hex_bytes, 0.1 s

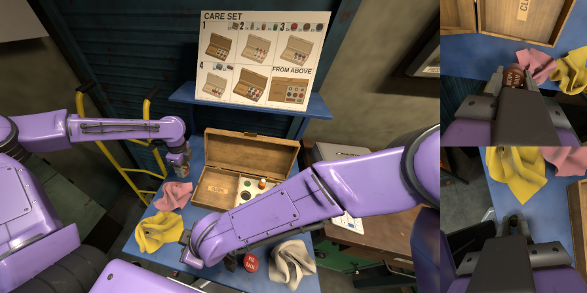R -97 528 112, -41 91 12, 28 0 96, 19. L -150 486 370, 0 100 -1, -24 0 -97, 44. Base. Camera 1412, 0 69 72, 100 0 0

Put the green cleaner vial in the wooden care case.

803803804800800800DF080080080080080080098B800800800
